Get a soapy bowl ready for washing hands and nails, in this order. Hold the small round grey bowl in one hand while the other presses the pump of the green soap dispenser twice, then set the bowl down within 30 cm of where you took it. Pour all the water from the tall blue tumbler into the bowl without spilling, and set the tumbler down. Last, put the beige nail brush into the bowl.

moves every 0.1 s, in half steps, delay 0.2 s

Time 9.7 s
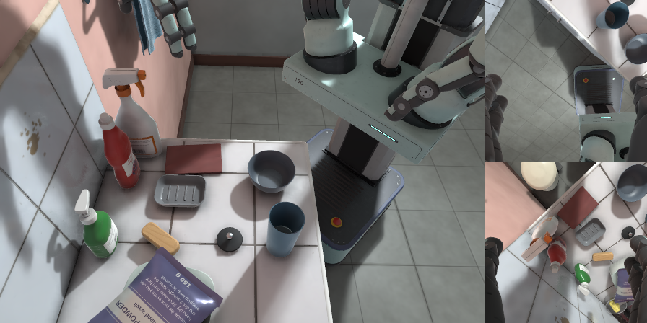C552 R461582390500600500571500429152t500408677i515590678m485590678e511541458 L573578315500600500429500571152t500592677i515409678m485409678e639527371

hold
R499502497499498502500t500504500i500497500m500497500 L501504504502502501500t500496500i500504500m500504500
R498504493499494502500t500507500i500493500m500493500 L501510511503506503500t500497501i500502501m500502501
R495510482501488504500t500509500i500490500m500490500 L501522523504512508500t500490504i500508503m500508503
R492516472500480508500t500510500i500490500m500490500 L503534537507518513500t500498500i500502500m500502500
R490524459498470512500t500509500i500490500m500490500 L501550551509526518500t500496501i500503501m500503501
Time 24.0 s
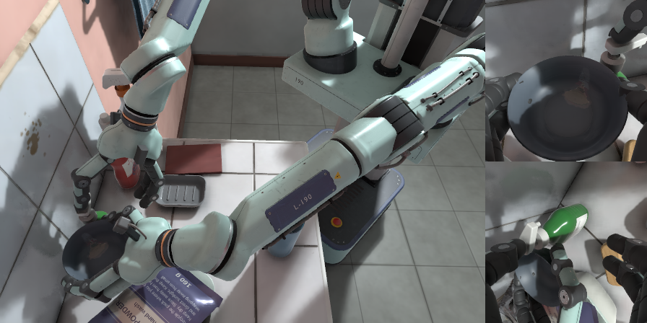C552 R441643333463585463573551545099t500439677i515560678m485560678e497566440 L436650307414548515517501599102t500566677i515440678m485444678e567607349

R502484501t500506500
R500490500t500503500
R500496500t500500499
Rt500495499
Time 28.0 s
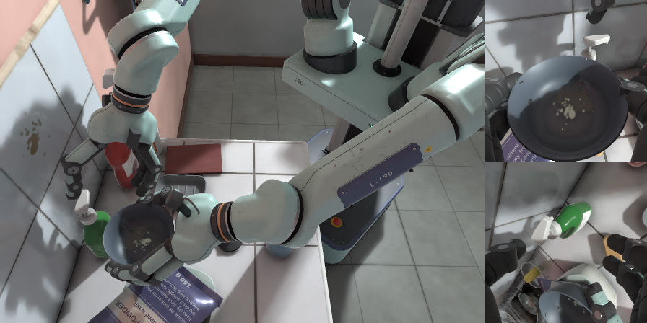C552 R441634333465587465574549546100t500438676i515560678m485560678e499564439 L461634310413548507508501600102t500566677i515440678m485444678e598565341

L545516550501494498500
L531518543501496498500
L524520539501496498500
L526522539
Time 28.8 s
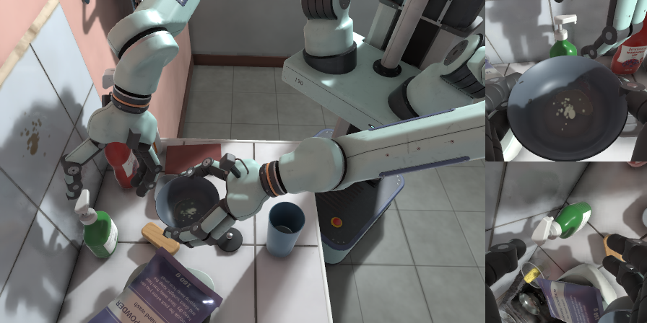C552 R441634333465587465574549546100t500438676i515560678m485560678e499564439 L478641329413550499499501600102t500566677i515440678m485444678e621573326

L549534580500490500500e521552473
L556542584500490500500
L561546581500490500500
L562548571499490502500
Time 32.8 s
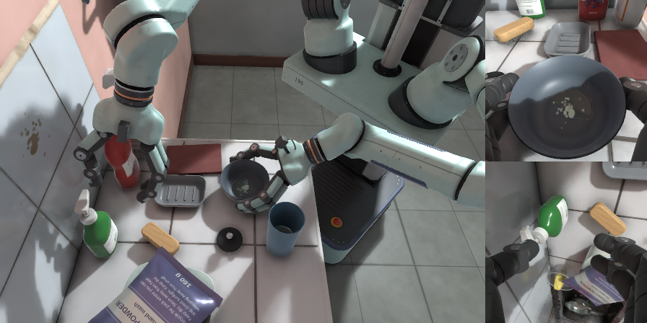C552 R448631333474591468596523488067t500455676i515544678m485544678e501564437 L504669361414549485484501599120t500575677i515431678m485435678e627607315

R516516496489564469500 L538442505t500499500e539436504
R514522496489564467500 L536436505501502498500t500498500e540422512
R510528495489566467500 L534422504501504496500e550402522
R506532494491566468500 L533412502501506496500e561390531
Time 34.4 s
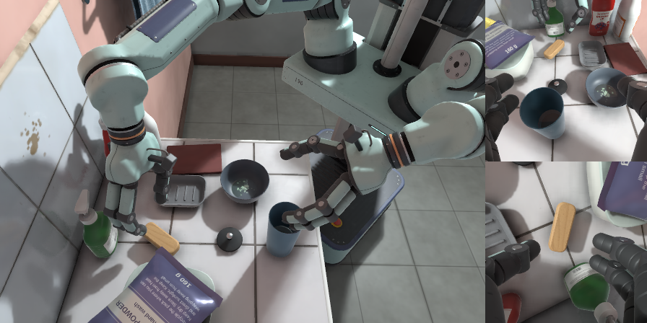C552 R457650329504596474454479414064t500456676i515542678m485542678e502584422 L530633333417556500501501600130t500577677i515425678m485425678e662548345

R504542495502528488500 L535566473501506496500
R503540497500516494500 L526548485501506498500
R501532496 L515530492501504498500
R501516498 L508514496
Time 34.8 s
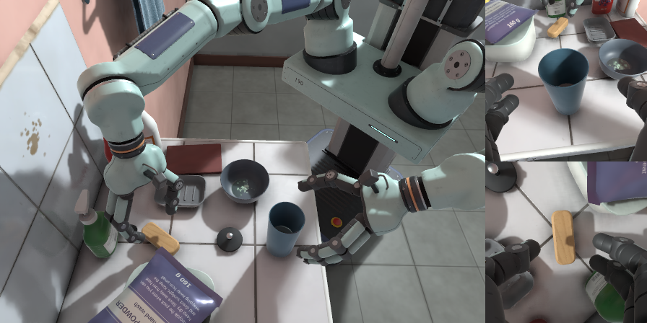C552 R459656327509596474429488431064t500456676i515542678m485542678e502591419 L538647324419558506507500600130t500577677i515425678m485425678e664554339

R500506500500500500500
hold
hold
L487510502t500498500i500503500m500501500
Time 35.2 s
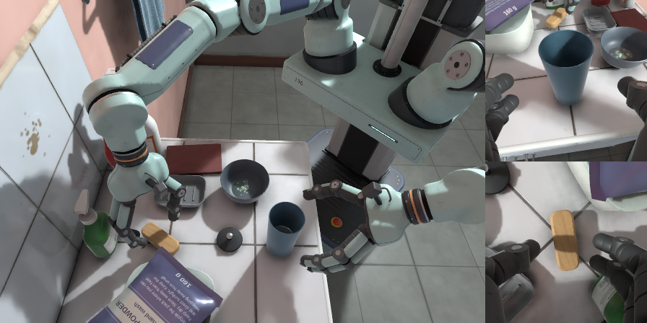C552 R459661327510596473427489433064t500456676i515542678m485542678e501592419 L540651323419559508509500600130t500577677i515425678m485425678e664556337

L474520504t500494500i500506500m500505500
L461530505t500491500i500509500m500508500
L457534504t500490500i500510500m500510500
L459532504t500492500i500511500m500511500
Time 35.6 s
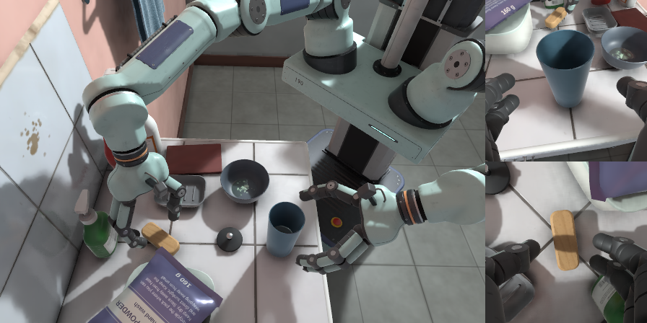C552 R459661327510596473427489433064t500456676i515542678m485542678e501592419 L537653323419559508509500600122t500573677i515429678m485428678e661560333

L467526505t500494500i500511500m500511500
L480514502t500495500i500511500m500511500
Lt500494500i500511500m500511500
Lt500493500i500512500m500511500
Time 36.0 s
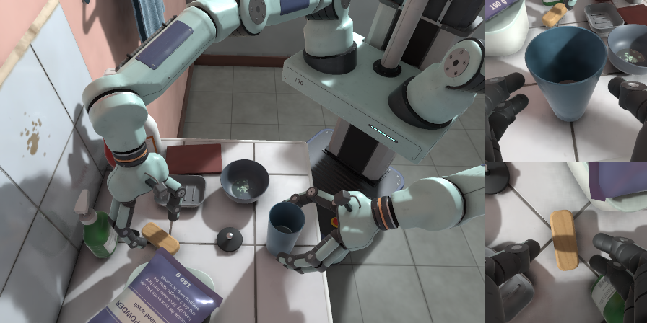C552 R459661327510596473427489433064t500456676i515542678m485542678e501592419 L529659324420559508509500600101t500564677i515441678m485440678e657566329

Lt500492500i500512500m500511500
Lt500491500i500512500m500512500
Lt500491500i500511500m500512500
Lt500491500i500505500m500510500
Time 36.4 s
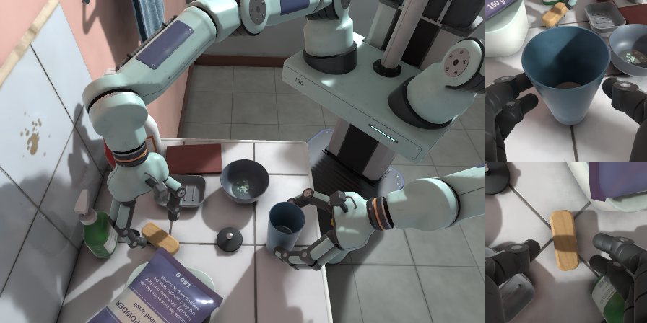C552 R459660327510596473427489433064t500456676i515542678m485542678e501592419 L529660324419559507509500600077t500555677i515457678m485455678e656567328

Lt500490500i500499500m500505500
Lt500499500i500501500m500501500
Lt500496499i500506499m500504499
Lt500492498i500511498m500509498
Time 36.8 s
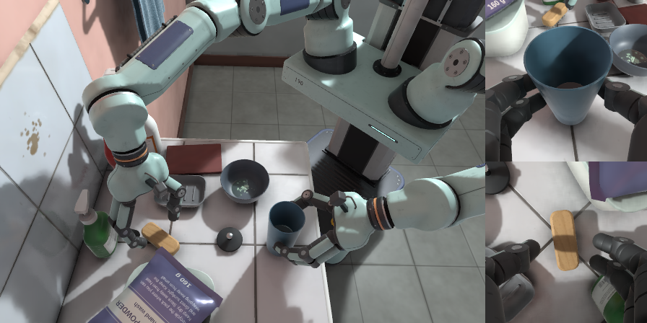C552 R459661327510596473427489433064t500456676i515542678m485542678e501592419 L529660324419559507509500600062t500547677i515462678m485464679e656567328

Lt500490498
Lt500488498i500510498m500509498
hold
hold
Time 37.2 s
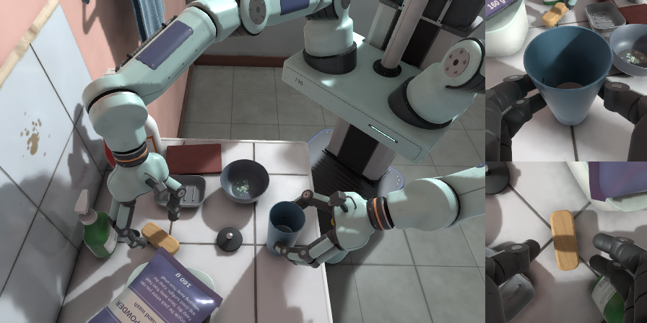C552 R459661327510596473427489433064t500456676i515542678m485542678e501592419 L529660324419559507509500600060t500547676i515464678m485465678e656567328

hold
hold
L500488500
L499474502498500499500
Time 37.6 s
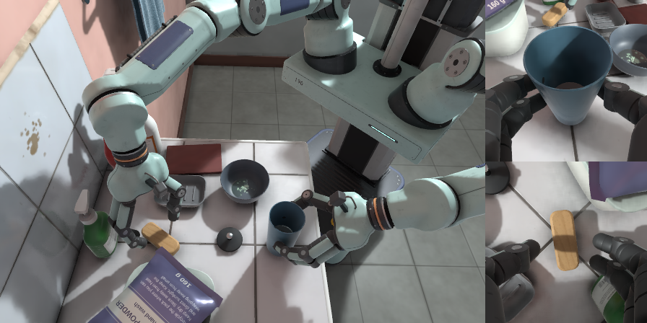C552 R459661327510596473427489433064t500456676i515542678m485542678e501592419 L529660324419559507509500600060t500546676i515464678m485465678e656567328

L496460507490500497500
L490456514481500494500
L481466519473500492500
L480484523470500489500
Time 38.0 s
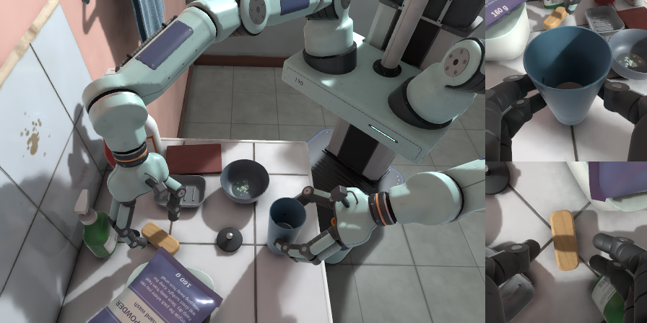C552 R459660327510596473427489433064t500456676i515542678m485542678e501592419 L528654324420560505509504599060t500546676i515464678m485465678e654559333

L480496523466500487500
L480502523466500489500
L480504525466500489500
L480506525466500489500
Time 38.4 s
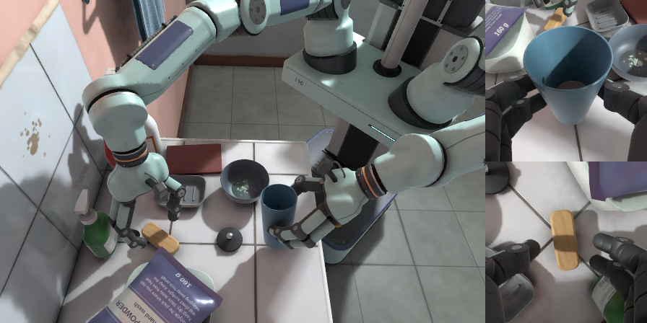C552 R459661327510596473427489433064t500456676i515542678m485542678e501592419 L524651329425566491511525596060t500546676i515464678m485465678e646552338

L480504525466500489500
L480504523468500488500
L483504522470500489500
L485504521473500492500
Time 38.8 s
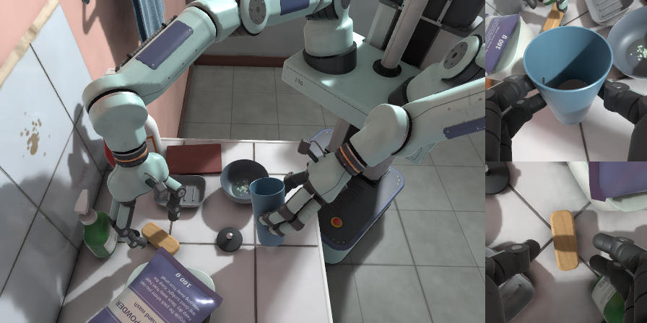C552 R459661327510596473427489433064t500456676i515542678m485542678e501592419 L520653333431567475514547587060t500546676i515464678m485465678e634549341

L489504515481500494500
L493502508489500495500
L497500503494500498500
hold
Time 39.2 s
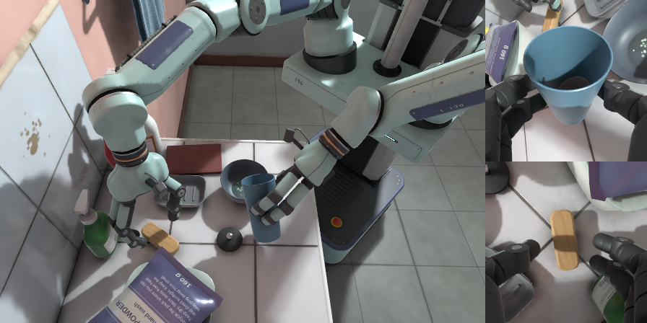C552 R459661327510596473427489433064t500456676i515542678m485542678e501592419 L517654336434566464517559579060t500546676i515464678m485465678e627549343

hold
hold
L499500502493500496500
L499500504487500494500
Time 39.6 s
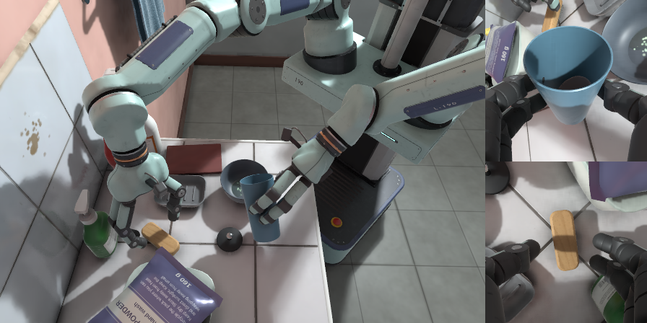C552 R459661327510596473427489433064t500456676i515542678m485542678e501592419 L516654336435566463517561577060t500546676i515464678m485465678e626549343

L498502506478500491500
L498504506470498489500
L498506508464498487500
L498504508466500487500
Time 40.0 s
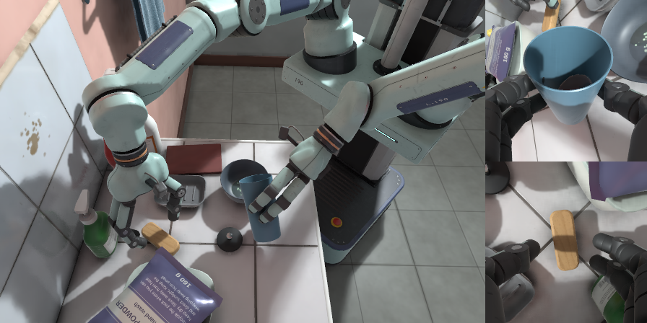C552 R459661327510596473427489433064t500456676i515542678m485542678e501592419 L516654337438565455521569570060t500546676i515464678m485465678e618548346

L500502508471500491500
L500502506477500493500
L498502506480498492500
L496500505480498492500e461512511
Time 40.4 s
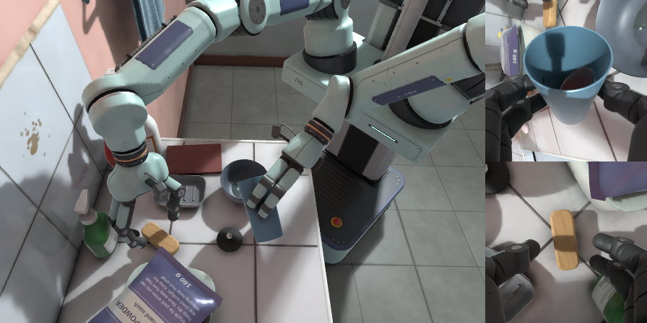C552 R459660327510596473427489433064t500456676i515542678m485542678e501592419 L516655338443558441527580553060t500546676i515464678m485465678e607550350

L498500506479500494500
L501500504479500494500
L501500504483500495500
L498498506487500496500
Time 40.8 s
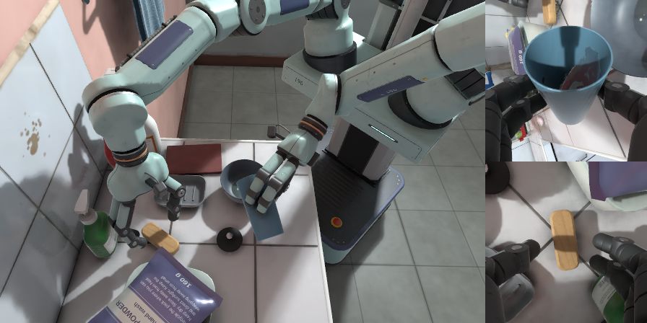C552 R459661327510596473427489433064t500456676i515542678m485542678e501592419 L516655339446552433531586541060t500546676i515464678m485465678e600552352

L499498504489500496500
L499496504490498497500
L499496504490498497500
L499496504489500496500
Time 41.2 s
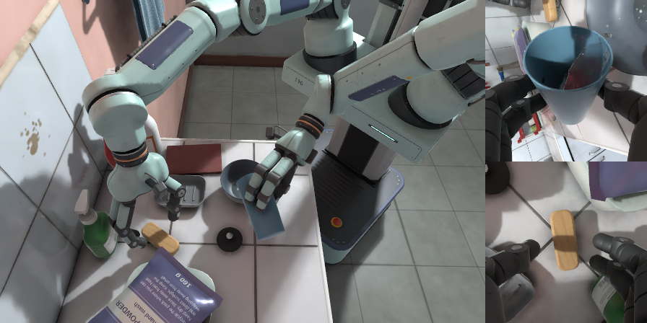C552 R459661327510596473427489433064t500456676i515542678m485542678e501592419 L516655339448547429534588534060t500546676i515464678m485465678e596553354

L499496504489500496500
L499496504490500497500
L499496504490500497500
L499496504490500497500
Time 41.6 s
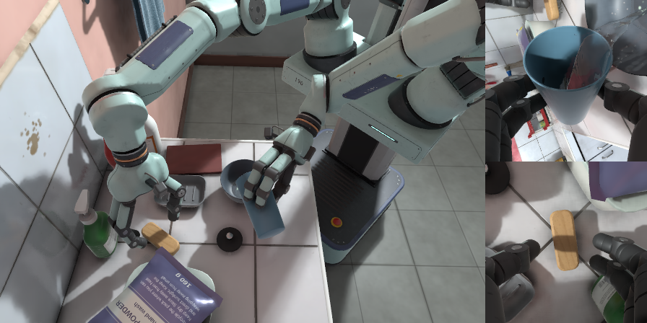C552 R459661327510596473427489433064t500456676i515542678m485542678e501592419 L515654340450543425536589526060t500546676i515464678m485465678e591553358

L498496506490500497500
L498496506489500496500
L498496506489500496500
L498496506487500496500
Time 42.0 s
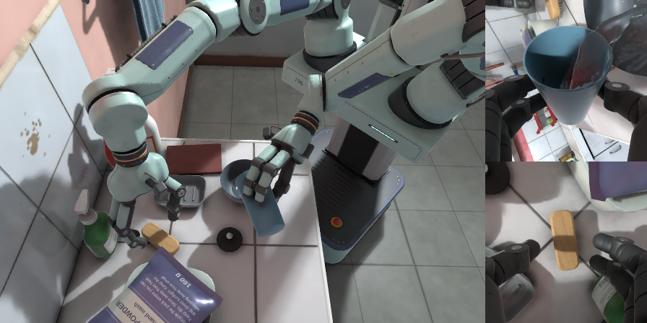C552 R459661327510596473427489433064t500456676i515542678m485542678e501592419 L515653341450539422539590520060t500546676i515464678m485465678e588554360

L498494506487500496500
L498494508487500496500
L498494508489498496500
L498496508487498496500
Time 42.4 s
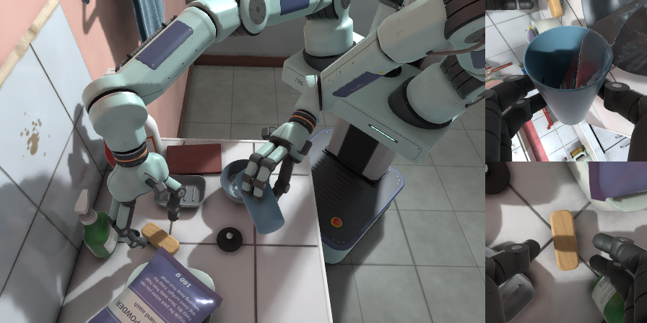C552 R459661327510596473427489433064t500456676i515542678m485542678e501592419 L515652342451534420541590513060t500546676i515464678m485465678e584555363

L497494510485500495500
L496494511483500493500
L495492515480500492500e468514530
L495490517475500492500
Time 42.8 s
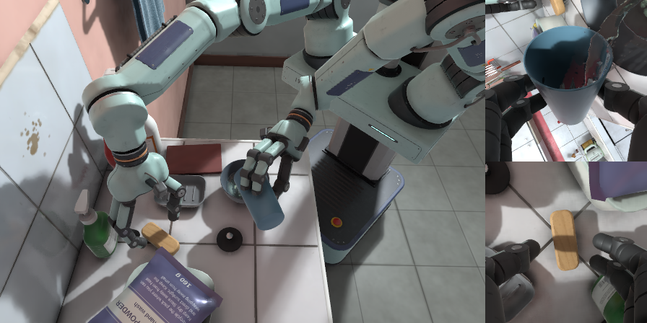C552 R459661327510596473427489433064t500456676i515542678m485542678e501592419 L514651344452526416545589503060t500546676i515464678m485465678e578556369

L495492517477500493500
L496492513483500495500
L498496508
L499498502496498499500
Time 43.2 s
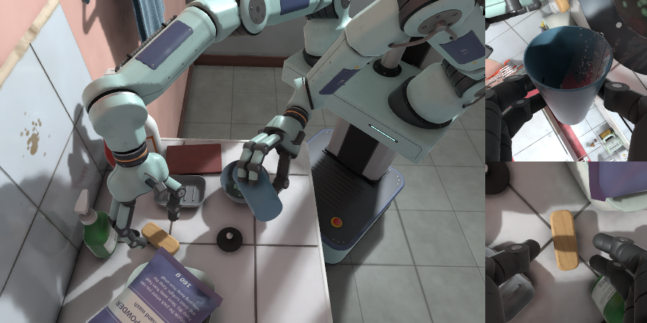C552 R459661327510596473427489433064t500456676i515542678m485542678e501592419 L513649346454517413549586490060t500546676i515464678m485465678e572559375

hold
L500500500
hold
hold
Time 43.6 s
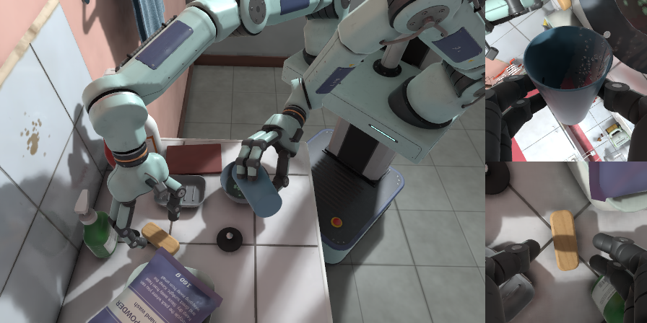C552 R459661327510596473427489433064t500456676i515542678m485542678e501592419 L513648347454514412551585487060t500546676i515464678m485465678e570559377

hold
L501502498
hold
hold
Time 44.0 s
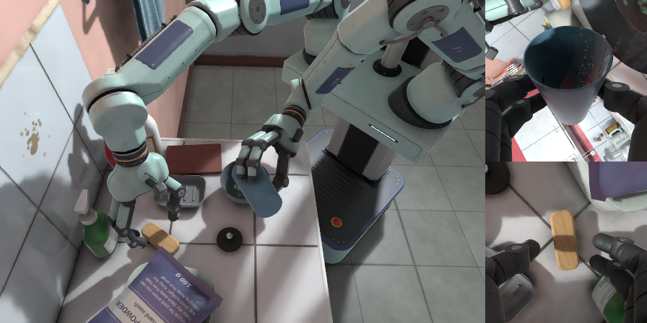C552 R459661327510596473427489433064t500456676i515542678m485542678e501592419 L513648347454514412551585487060t500546676i515464678m485465678e570560377

hold
hold
R501512498t500501500i500498500m500498500 L501500498506500502500
R501524496t500505500i500495500m500495500 L502502494510500503500
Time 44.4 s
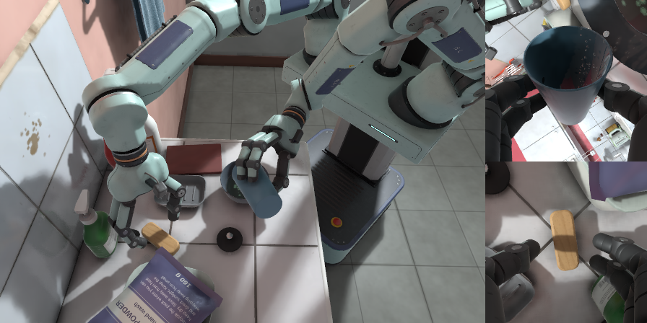C552 R459660327510596473427489433064t500456676i515542678m485542678e501592419 L513649347454514412551585487060t500546676i515464678m485465678e570560377

R504538495t500508500i500492500m500492500 L505504489517502505500
R502544492t500510500i500490500m500490500 L507506483526502510500
R502542492t500511500i500489500m500489500 L510510476538500514500e561482431
R502532494t500511500i500488500m500488500 L509514469546500514500e579480420
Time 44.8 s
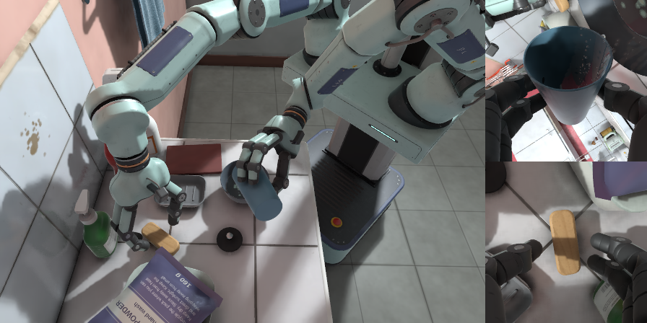C552 R459665326510596473427489433055t500460676i515538678m485538678e501594419 L513649346454519413549587493060t500546676i515464678m485465678e573558374

R501516496t500511500i500488500m500488500 L511514470554500516500e594476418
Rt500501500i500500499m500499500 L510512476559500520500e605474424
Rt500503498i500499498m500497498 L506508479561502521500
Rt500508497i500496498m500494497 L505504483561502521500
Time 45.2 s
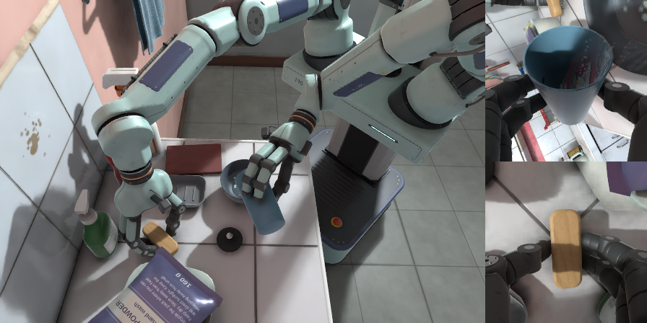C552 R459672325509596473427489433033t500471677i515525679m485527679e501598418 L515653340450542424537589526060t500546676i515464678m485465678e594553356

Rt500509497i500494498m500492497 L506496487559502520500
Rt500510497i500493498m500491497 L505490489557502520500
Rm500491498 L509490484557502520500e607490466
Ri500493499 L515490479555502519500e605498465
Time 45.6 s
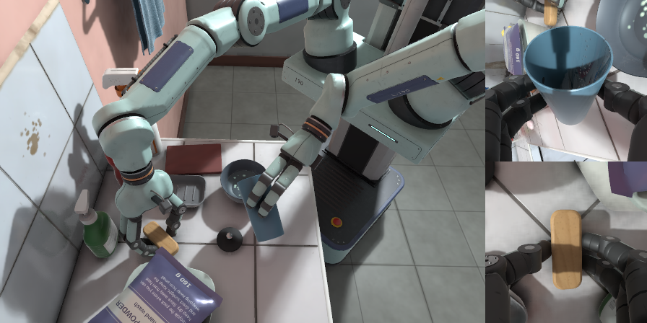C552 R460672325510596473427489433032t500472676i515526677m485527678e501598418 L516654337442561446523576561060t500546676i515464678m485465678e616548347

Rm500492498 L521492473555502519500
L525494468553502518500
L530496465551500518500
L530496463551500518500
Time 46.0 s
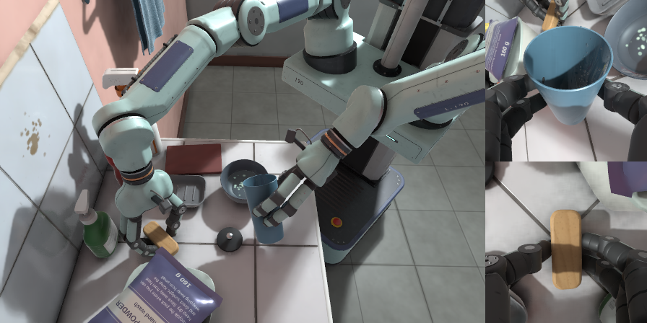C552 R459672325510596473427489433032t500472676i515525678m485527678e501598418 L519652334433568472514550586060t500546676i515464678m485465678e636549341

L530498463551500518500
L527504466545500516500
L523512474536500513500
L515522479526500510500
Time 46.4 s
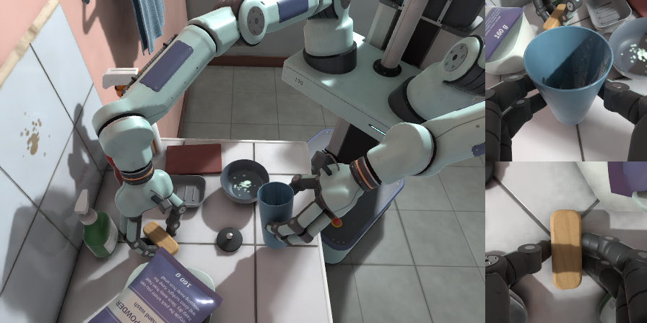C552 R459672325510596473427489433032t500472676i515525678m485527678e501598418 L525652327424565495510518598060t500546676i515464678m485465678e651555336

L510532486517500507500
L506534494509500505500
L503528499
L500516500
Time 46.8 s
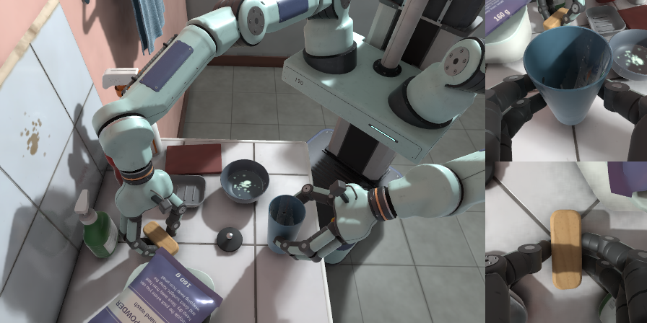C552 R459672325510596473427489433032t500472676i515525678m485527678e501598418 L529657324420560506509502600060t500546676i515464678m485465678e656565329

hold
hold
hold
hold
